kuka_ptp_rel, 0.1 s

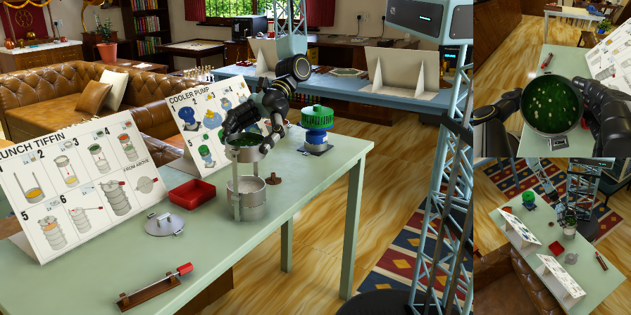R joints 49 71 16 127 -79 -43 64, 541 -15 225, 51 68 -54, 81 -58 4, 104, tips 0 -64 176, 30 45 178, 0 63 178, -30 62 178. Torso joints 864. Base. Camera 503 989 627, 6 -91 -41, -100 -5 -4

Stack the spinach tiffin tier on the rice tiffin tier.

PTP_REL {A1 -0.04, A2 0.33, A3 -0.07, A4 -0.26, A5 0.00, A6 -0.02, A7 -0.09}
GRIP(89.0)
